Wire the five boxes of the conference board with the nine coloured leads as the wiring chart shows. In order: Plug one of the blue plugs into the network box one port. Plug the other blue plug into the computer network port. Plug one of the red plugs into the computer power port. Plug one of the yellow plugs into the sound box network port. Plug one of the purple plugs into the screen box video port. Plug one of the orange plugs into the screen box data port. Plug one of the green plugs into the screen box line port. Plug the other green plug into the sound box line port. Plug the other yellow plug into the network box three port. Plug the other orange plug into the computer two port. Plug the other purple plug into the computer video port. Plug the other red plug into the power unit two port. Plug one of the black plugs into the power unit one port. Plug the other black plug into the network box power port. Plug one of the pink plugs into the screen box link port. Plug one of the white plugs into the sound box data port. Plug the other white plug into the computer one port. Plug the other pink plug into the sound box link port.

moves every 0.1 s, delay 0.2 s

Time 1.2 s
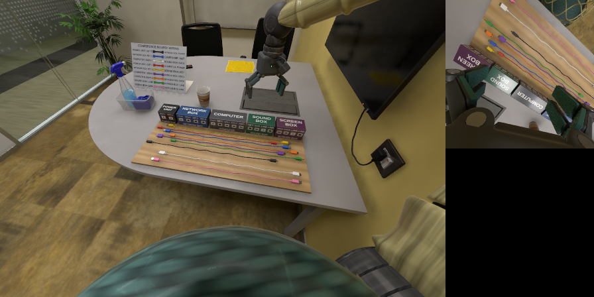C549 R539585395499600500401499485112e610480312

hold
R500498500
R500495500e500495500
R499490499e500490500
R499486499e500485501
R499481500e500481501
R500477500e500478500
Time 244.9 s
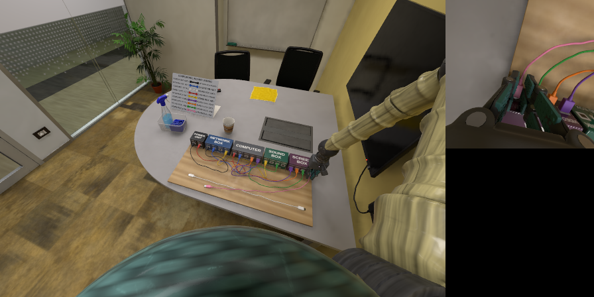C549 R625703378501600499405501532014e633533337

hold
hold
R500500502
R500499501501500500510
R500499500501500500507
hold
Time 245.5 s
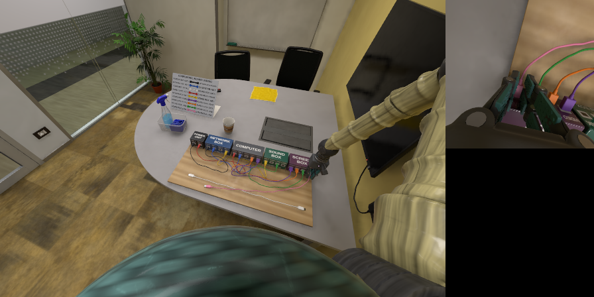C549 R625703378501600500405501532014e632533337

hold
R498497499
R496485493500503499500e496484496
R493472486500507500503e492471493
R487473478500516500500e478466501
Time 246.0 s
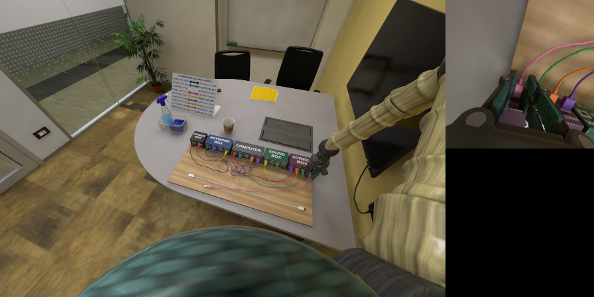C549 R625703378501600501405501532021e632532337

R482482472500525500505e465471512
R480492471500529500500e459479518
R481498472500530500500
R483502471500530500500
R483502471500530501504
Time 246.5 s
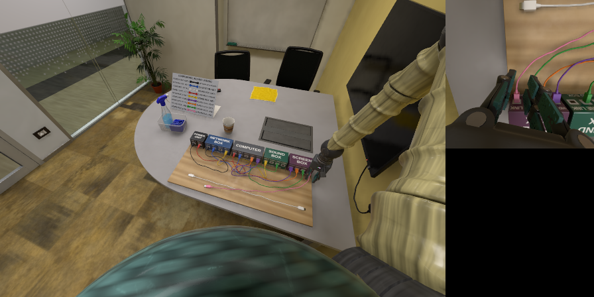C549 R618692366501600501422501563026e618517340

R481502472500529501500
R482502472500529500500
R482502472500529500500
R482503472500529501504
R482506472500530501500
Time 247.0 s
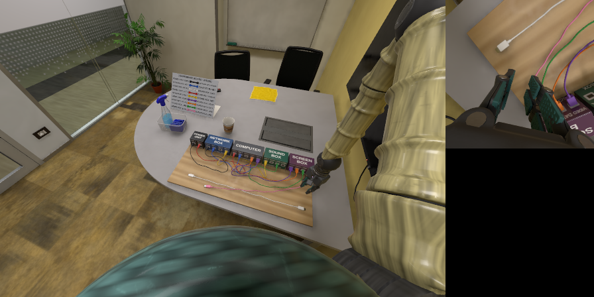C549 R609693350502600500469500595030e600516349

R483510473500529500500e492512510
R485517477500524500500e495521512
R489522484500517501500e500526512
R494521490500509501500e503524509
R498515496e503517506
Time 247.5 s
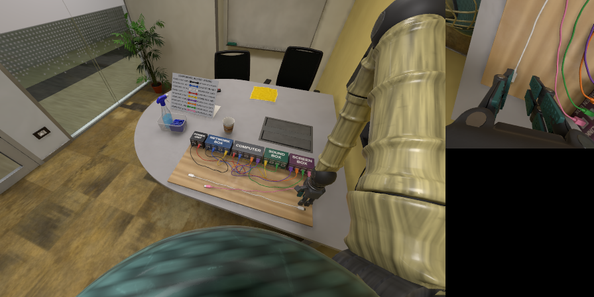C549 R600698336502600500523500597034e595522354

R500509499e503510503
R499504500500500500500e502505501
hold
R500500500
hold
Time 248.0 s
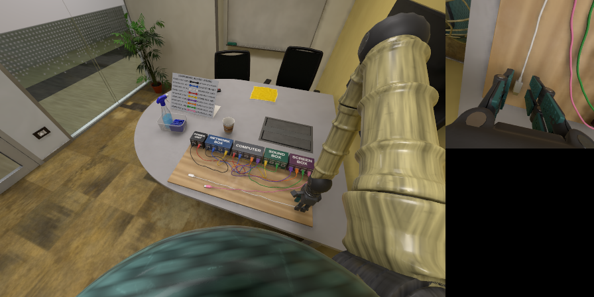C549 R598706334501600500531500595034e596530358

hold
R499500500500500500491
R500501499
R502503498
R503504498
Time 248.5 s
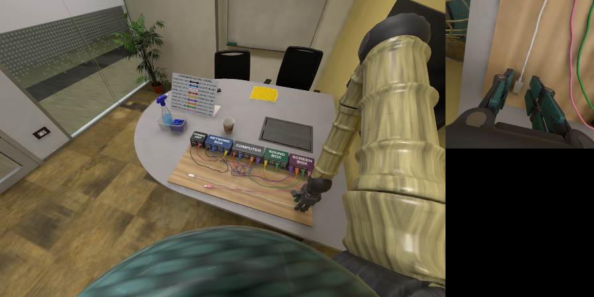C549 R598706334501600500531500595034e596530358

R502505499
R501505499
R500505499
R499504500
R499505500
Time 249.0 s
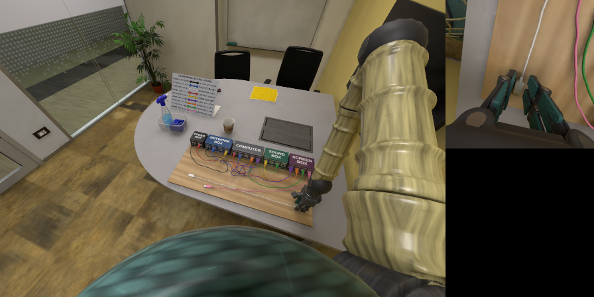C549 R599708333501600500531500595025e597533358

R500505500
R500505500
R500505500
R500505499
hold
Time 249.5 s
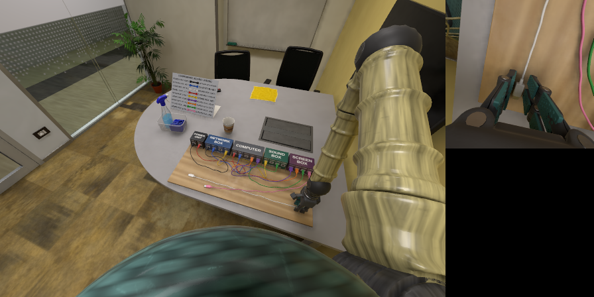C549 R599711333501600500531500595025e597536359

R500500500
hold
hold
hold
hold
hold
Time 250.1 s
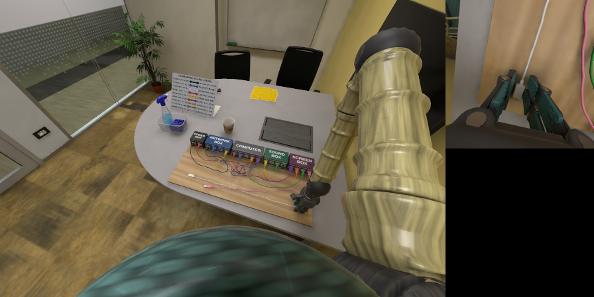C549 R599712333501600500531500595025e598537359

R500500500500500500475
hold
hold
hold
hold
hold
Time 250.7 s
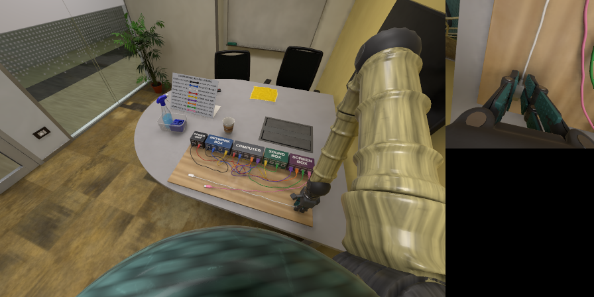C549 R599712333500600500531500595016e598537359

R494486504500496500500
R488473511500491500500
R486474519500482500500
R487482524500474500500
R490489527500471500500
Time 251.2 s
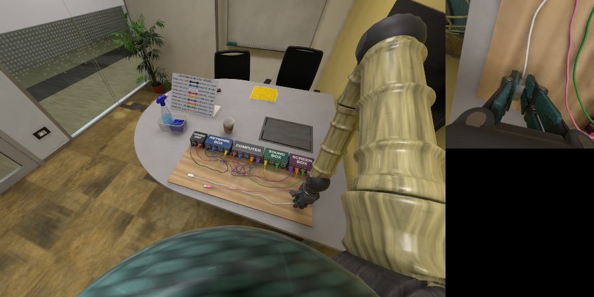C549 R596705336500600500521500598016e594531358

R493494527500471500500
R494496527500471500500
R493496526500471499500
R492495527500470499500
R491495527500471500500
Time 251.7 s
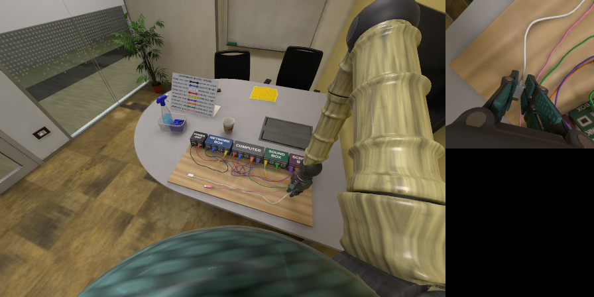C549 R592700351500600500466500594016e585523358

R491496529500471500500
R491496529500471500500
R487495532500470500500
R483495535501472500500e515499495
R475495540501477500500e515503497
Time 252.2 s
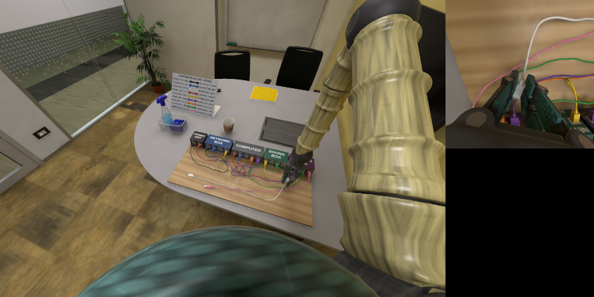C549 R588698365500600500424500565016e582521358

R468496543500484500500e510507500
R470505538500492500500
R479514529
R489515518501500501500
R498512509
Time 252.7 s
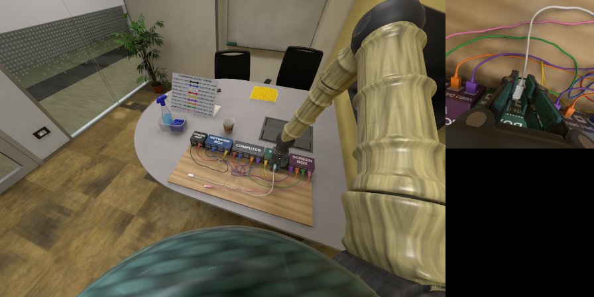C549 R573698388501600500405501533016e588524358

R501508503
R501504501
R500502500
hold
hold
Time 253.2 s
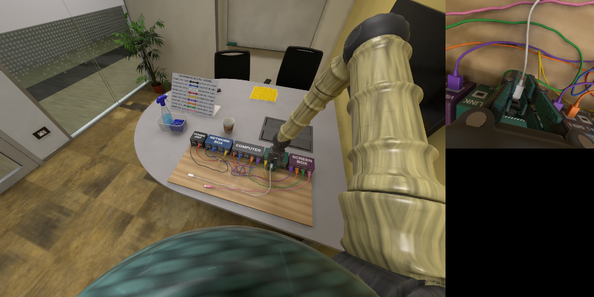C549 R572703392500600501406499533016e588531360

hold
R500500501
R499500503
R499500504
R500499504
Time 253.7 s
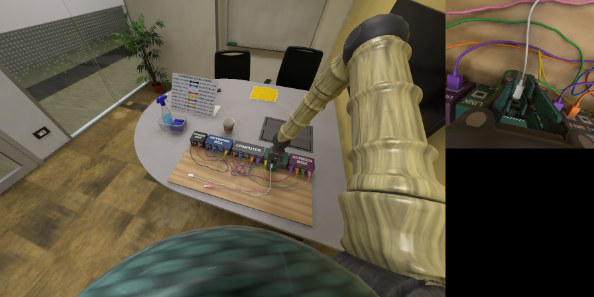C549 R572704392500600501406499533016e588531361

R501499504
R501499504
R501500504
R500500504
R500500500500500500500
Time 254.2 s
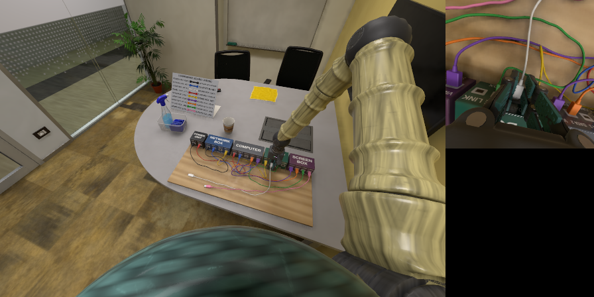C549 R572704394500600500406500533016e590532360

hold
hold
R499500500
hold
hold
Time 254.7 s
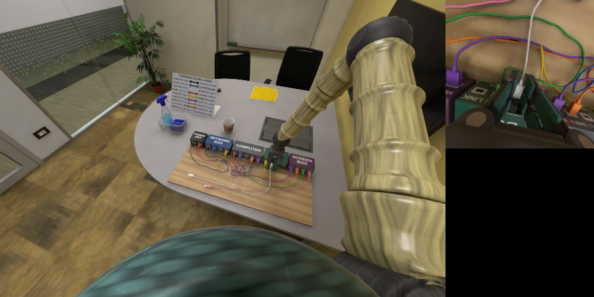C549 R573704394499600500406499533016e590532360

hold
R500500502
R501500504500499499500
R502500506
R502500507
R502500508
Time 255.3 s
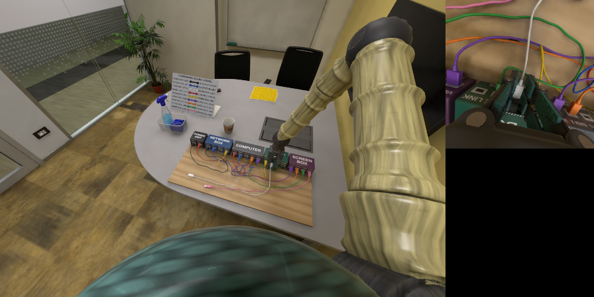C549 R573704395500600500405500532016e590533361

R502500508
R502500508
R502500506
hold
hold
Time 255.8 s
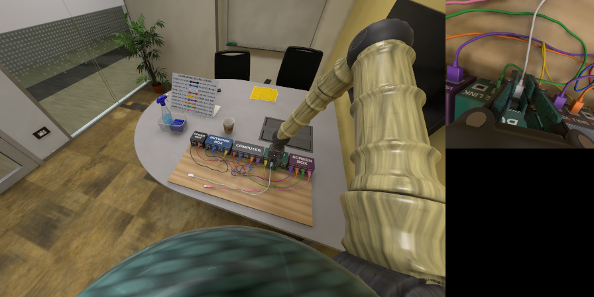C549 R573703396500600499405501532016e592533360

R500500503
R499500501501501500510
R499499501501501500507
hold
hold
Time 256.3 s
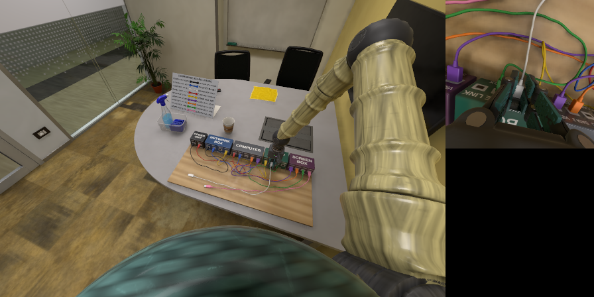C549 R573703396500600500405500532018e591533360

R499497499
R496484496500499500500
R488472493500496500500
R468472490500489499500e480474496
R449480490500482499503
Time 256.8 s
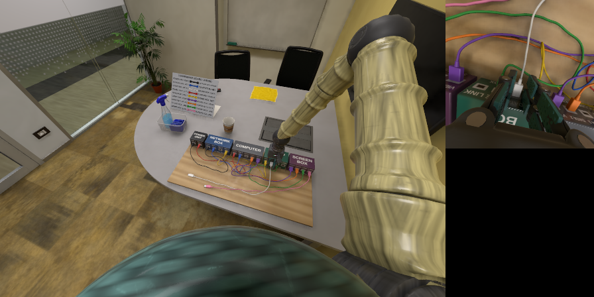C549 R573702395500600500405500532023e591530359

R439491493500478500500
R436499494499476500505
R437503493499475500500e460505509
R437502493500475500506e463506507
R436501494500476501500
